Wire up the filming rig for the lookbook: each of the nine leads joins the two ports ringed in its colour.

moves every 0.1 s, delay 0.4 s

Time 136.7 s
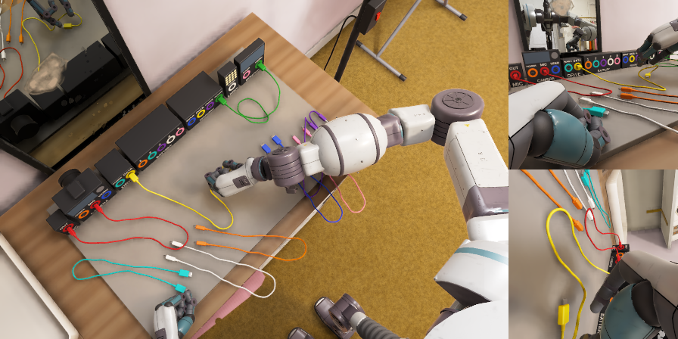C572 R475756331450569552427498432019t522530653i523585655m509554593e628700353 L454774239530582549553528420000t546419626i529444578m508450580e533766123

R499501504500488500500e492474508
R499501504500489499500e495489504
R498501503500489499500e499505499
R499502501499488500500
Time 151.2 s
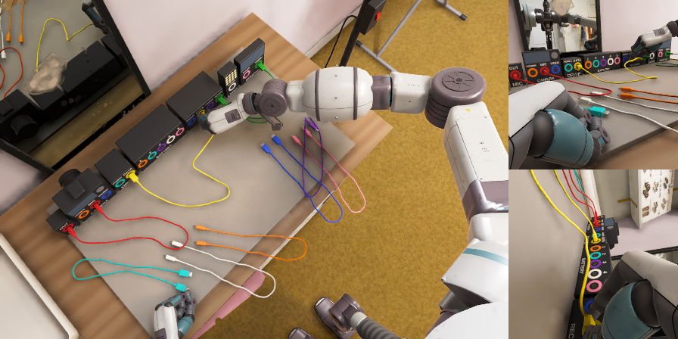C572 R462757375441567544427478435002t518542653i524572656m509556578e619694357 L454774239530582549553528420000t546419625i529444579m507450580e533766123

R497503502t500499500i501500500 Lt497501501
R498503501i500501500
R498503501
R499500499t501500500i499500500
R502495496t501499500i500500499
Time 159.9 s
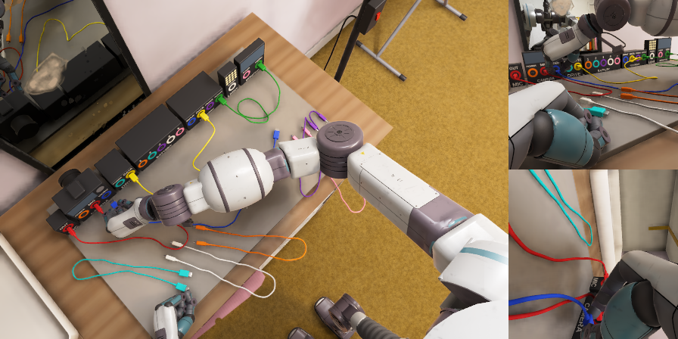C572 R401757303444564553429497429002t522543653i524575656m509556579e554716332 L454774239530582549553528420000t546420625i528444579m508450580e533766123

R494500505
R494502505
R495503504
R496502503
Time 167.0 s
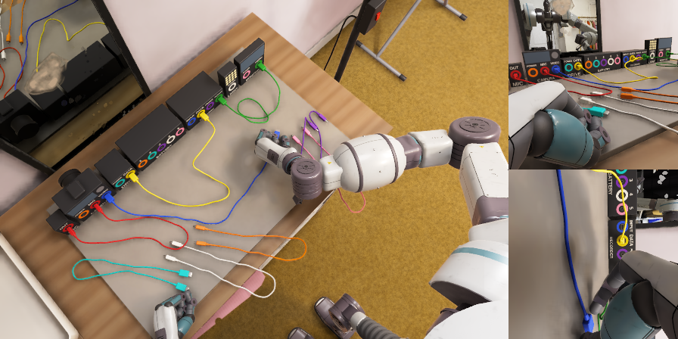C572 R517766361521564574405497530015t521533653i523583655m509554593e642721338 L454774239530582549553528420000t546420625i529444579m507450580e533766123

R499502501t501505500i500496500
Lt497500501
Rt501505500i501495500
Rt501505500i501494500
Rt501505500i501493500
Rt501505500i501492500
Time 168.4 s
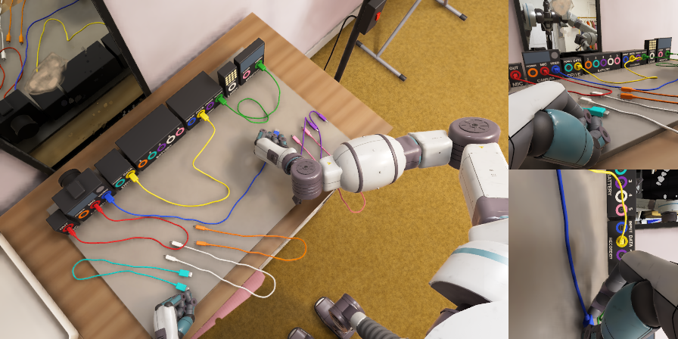C572 R517765361521564574404497529003t521541654i523575657m509554593e642721338 L454774239530582549553528420000t546419625i529444579m508450580e533766123

R490476501491494501500t503514496i501488496m500500496 Lt497501501
R486473501486491502500t503513496i502489496m500500496
R481468501481487503500t503514496i502486496m500500496
R476465501477484503500t503517495i503483495m500500496
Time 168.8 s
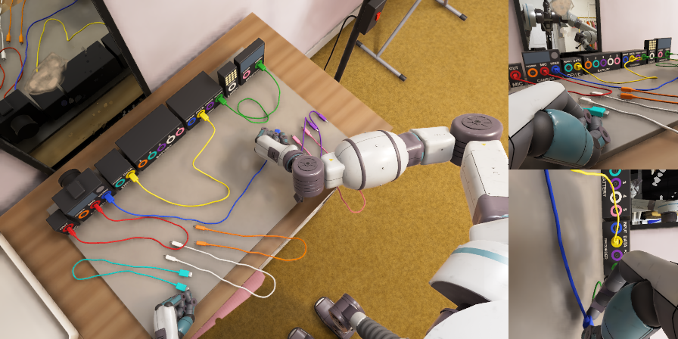C572 R517759361519566572404497527002t520541653i524573656m509554587e643717340 L454774239530582549553528420000t546419625i529444579m508450580e533766123

R472468501477482502500t503519494i503481493m500500496
R467477499480479501500t504521493i504478492m500501497 Lm500500502
R462488498485476500500t504523492i504476491
R459496497491474500500t504525491m500502499
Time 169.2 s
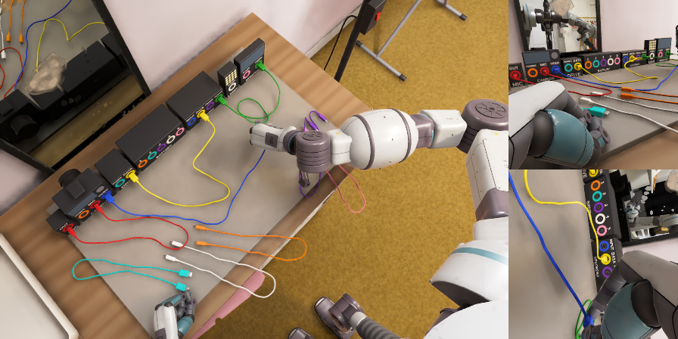C572 R509746361505583555401499510002t521542653i524574656m509554582e644706346 L454774239530582549553528420000t546420625i529444579m508450580e533766123

R458501495499474502500
R460503493507475505500m500501499
R464508492513477508500
R469514492517480511500t505523492
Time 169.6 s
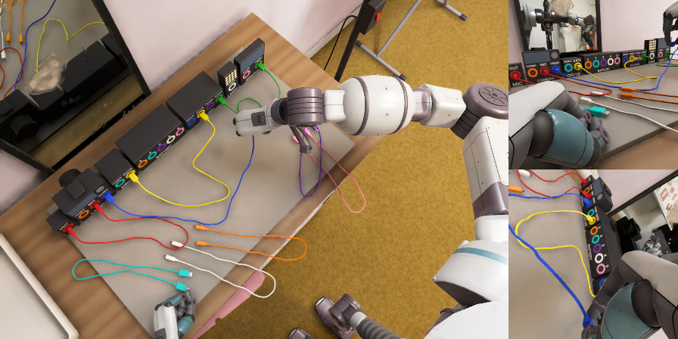C572 R493740359490593535403498477002t521542653i524573656m509555579e635700351 L454774239530582549553528420000t546419625i529444579m508450580e533766123

R474518493519483514500e501512495
R477520494519484515500e503513494
R477520502515488512500e498512494
R477521509510493508500
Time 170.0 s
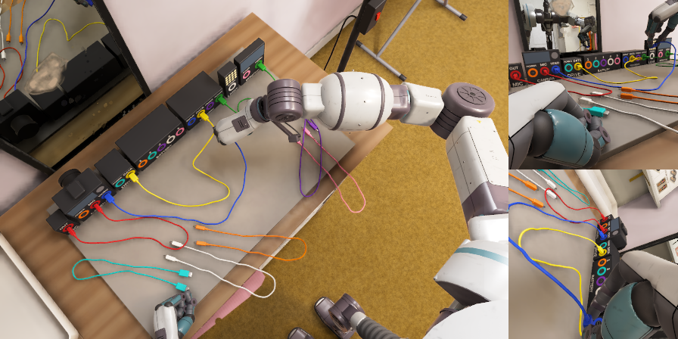C572 R477742356467584544417496445002t521542653i524574656m509556578e627704351 L454774239530582549553528420000t546419625i529444579m508450580e533766123

R479520514505497504500
R482521514
R487516513
R491513508t504521493i503478492
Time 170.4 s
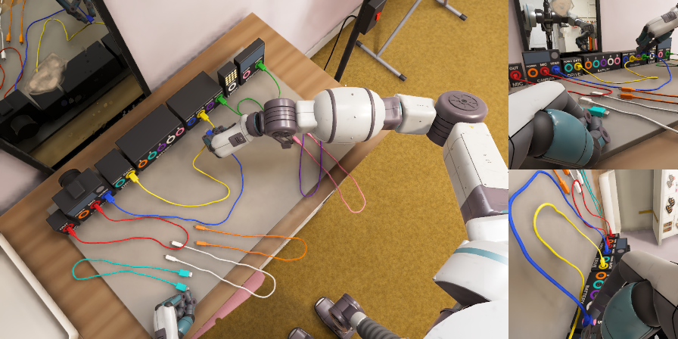C572 R467749357446566553428497430002t521542653i524574656m509556578e625709349 L454774239530582549553528420000t546420625i529444579m508450580e533766123

R495508503t505519494i503481493
R498504501t504512496i502488496
Rt504512497 Lm500501503
hold
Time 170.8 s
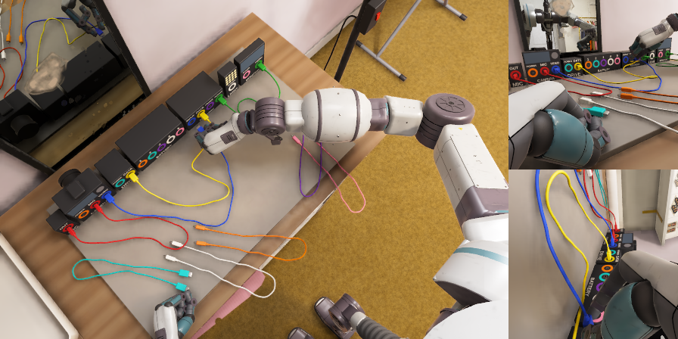C572 R461756362445564553429497430002t521542653i524574656m509556578e620711349 L454774239530582549553528420000t546419625i529444579m508450580e533766123

Rt502512497
R498501501t502515496i502486496
R495501504500499500500t502518494i502483494
R492501507500499501500t502519494i502482494
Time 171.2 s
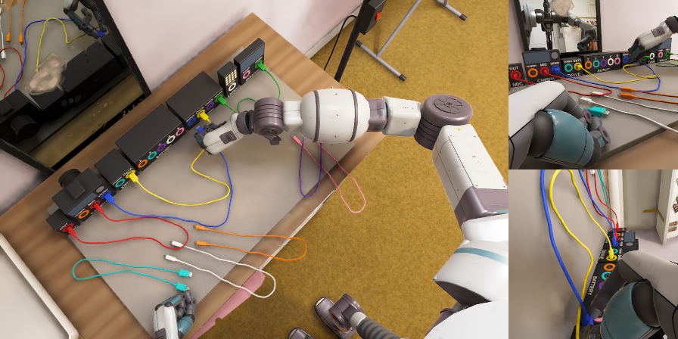C572 R461757362445564553429497430003t523541653i524574656m509556578e620711349 L454774239530582549553528420000t546419625i529444579m508450580e533766123

R491500508500499502500t502518494
R492501507
R493501506
R494501504500499500500
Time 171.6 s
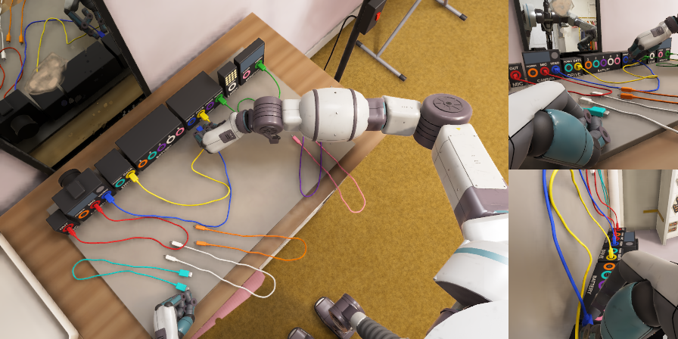C572 R460756364444564553430496429003t523542653i524574656m509556578e619711349 L454774239530582549553528420000t546420625i529444579m508450580e533766123

R494502504
R494502505
R494502506
R494502508t501519494i503480493 Lt497500501
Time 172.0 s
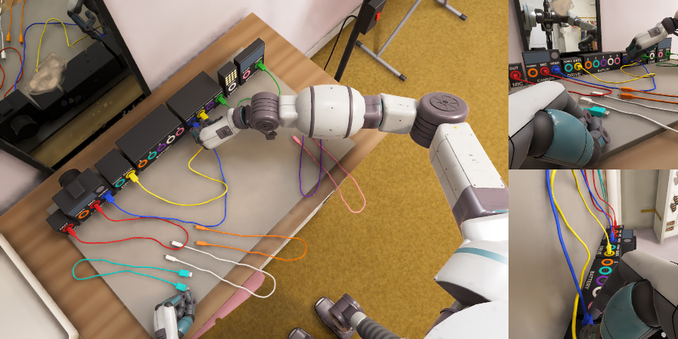C572 R457756366442563552430495428002t523542653i524574656m509556578e617710350 L454774239530582549553528420000t546420625i529444579m508450580e533766123

R492503510t501523492i504476491 Lm500500502
R492503510t502526490i505472489
R494503508t502529488i506468486
Rt503532487i507465484 Lt497501501
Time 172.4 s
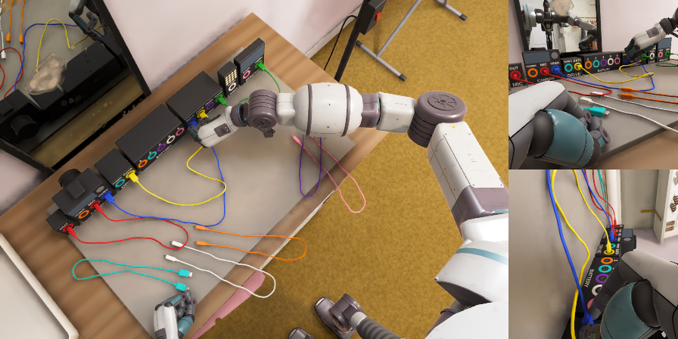C572 R456756367442563552431495428002t523542653i524574656m509556578e615709350 L454774239530582549553528420000t546419625i529444579m508450580e533766123

Rt503535485i508462482 Li499500500
hold
R494503507t502525491i505472489
R496502504500501500500t500508498i501492498
R497502502t500499500i499500500 Lm500501502
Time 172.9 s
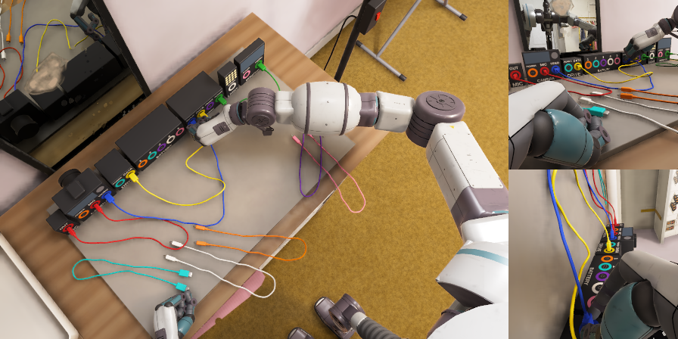C572 R455756368442563551431495428001t523543653i524574655m509556578e614709350 L454774239529582549553529420000t546419625i528444579m508450580e533766123

R498503501i499500500
R498501501t500499500i500501500 Lt497501501
R501496498
R505491494t500497500i499503499
R509485490t499493500i498508499m500500502
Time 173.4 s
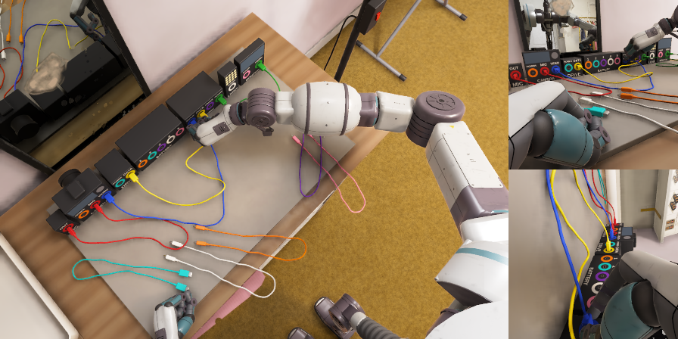C572 R455756368442563552430495428004t523541653i524575656m509556578e614709350 L454774239529582549553529420000t546419625i528444579m508450580e533766123

R514481487i499507499m500498509
R521477486501502501500t499496500i500504500m500499506
R530476488503506502500m500499509 Li501500500
R539479493506511503500m500500506
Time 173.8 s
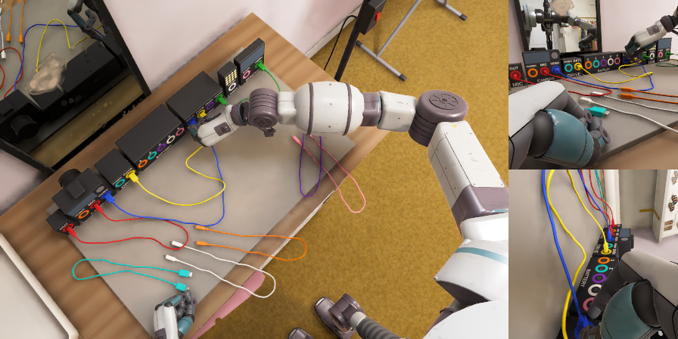C572 R458752366442563552430495429009t523538653i523578655m509556579e618708351 L454774239530582549553529420000t546419625i528444579m508450580e533766123

R546483499507514504500t499500500m500500507
R551488503507517504500m500500503e548512480
R554492504507519503500m500500502e547511478
R556496504505520502500e545510476 Li500501501
